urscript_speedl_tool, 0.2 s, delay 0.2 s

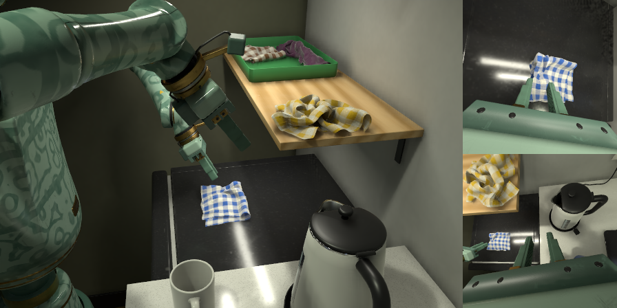R 6 282 564, 53 83 19, 34 0 -94, 28. L -62 602 969, 51 85 -16, 5 -22 -98, 29. Base. Camera 679, -1 48 87, 100 1 0

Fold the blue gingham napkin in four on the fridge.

speedl(in_tool([0.000, 0.000, 0.000, 0.00, 0.00, 0.00]), a=5) # right
rq_move(191) # right
speedl(in_tool([0.008, 0.044, -0.015, 0.21, -0.06, -0.02]), a=5) # left
rq_move(187) # left
set_base([0.000, 0.000, 0.00])
